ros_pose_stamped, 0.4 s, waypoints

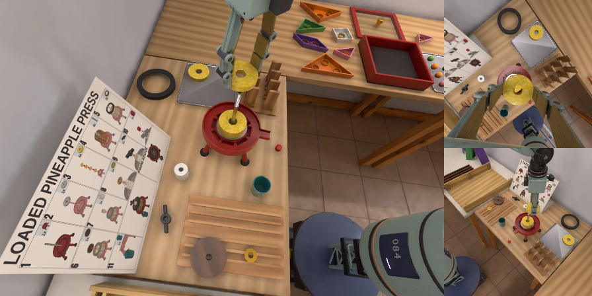R 717 -332 307, 1 -2 -100, -71 -70 1, 84. Base. Camera 746 74 680, -2 -45 -89, -99 -12 8
pose: {position: {x: 0.7172, y: -0.3318, z: 0.3068}, orientation: {x: 0.923, y: -0.384, z: 0.007, w: 0.007}}
gripper: {position: 0.0841}
base: {forward: 0.0000, left: 0.0000, turn_left: 0.000}

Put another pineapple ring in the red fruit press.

pose: {position: {x: 0.7125, y: -0.3055, z: 0.2930}, orientation: {x: 0.923, y: -0.384, z: -0.002, w: 0.000}}
gripper: {position: 0.0753}
base: {forward: -0.0001, left: 0.0001, turn_left: 0.000}
